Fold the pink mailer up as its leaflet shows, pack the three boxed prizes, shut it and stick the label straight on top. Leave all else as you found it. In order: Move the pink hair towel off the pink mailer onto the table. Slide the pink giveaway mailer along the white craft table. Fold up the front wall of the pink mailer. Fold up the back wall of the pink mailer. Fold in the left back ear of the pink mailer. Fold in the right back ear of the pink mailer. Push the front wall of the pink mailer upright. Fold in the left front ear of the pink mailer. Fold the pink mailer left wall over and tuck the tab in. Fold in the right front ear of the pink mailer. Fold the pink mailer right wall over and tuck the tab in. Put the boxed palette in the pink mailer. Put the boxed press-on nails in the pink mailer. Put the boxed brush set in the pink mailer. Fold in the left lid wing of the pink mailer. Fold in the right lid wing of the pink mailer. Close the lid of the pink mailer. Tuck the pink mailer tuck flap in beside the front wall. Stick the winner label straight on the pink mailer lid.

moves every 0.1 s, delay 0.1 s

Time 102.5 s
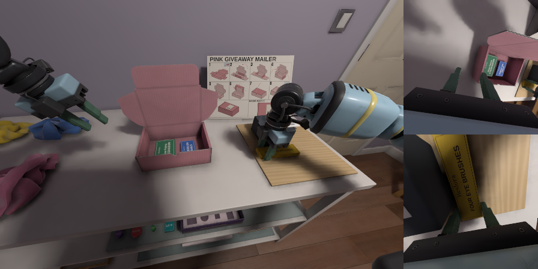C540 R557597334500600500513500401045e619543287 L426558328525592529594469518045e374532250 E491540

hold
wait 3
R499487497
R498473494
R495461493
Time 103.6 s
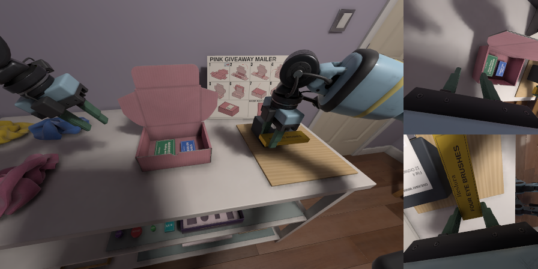C540 R554576331500600500513500401044e617536287 L426558328525592529594469518045e374532250 E491540

R498494499e499495500
Re500495499
hold
hold
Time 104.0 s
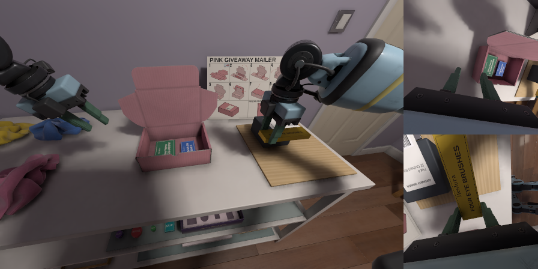C540 R552573331500600500513500401044e616533288 L426559328525592529594469518045e374532250 E491540

R477499504500499500500
R454498508
R439499510
R436499510
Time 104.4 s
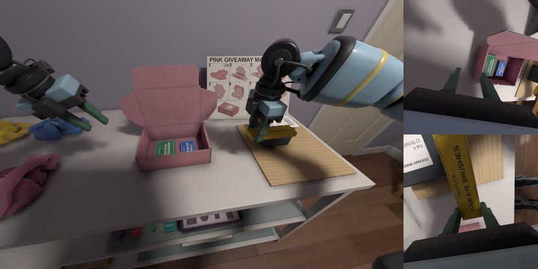C540 R539573333500600499514499401044e608532293 L426558328525592529594470518045e374532250 E491540

R435499509501499500500
R434498506e440492516
R433499502501499500500e439493511
R433499499e439496506
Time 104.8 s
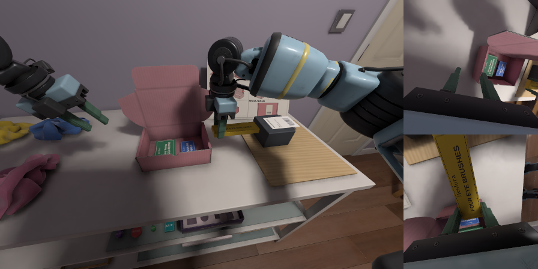C540 R510572336500600499515499401044e583530303 L426559328525592529594470518045e374532250 E491540

R434500497e437496501
R434499497
R434500497
R438504498
